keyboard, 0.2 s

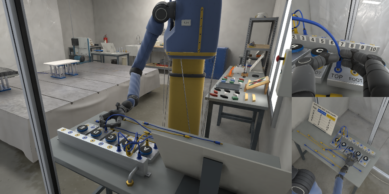R -239 535 986, -41 11 -91, -91 -7 41, 2, tips 0 -14 158, 15 7 159, -15 13 161. Base. Camera 605, 0 34 94, 100 0 0

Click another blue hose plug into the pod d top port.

> f6 w1 x2
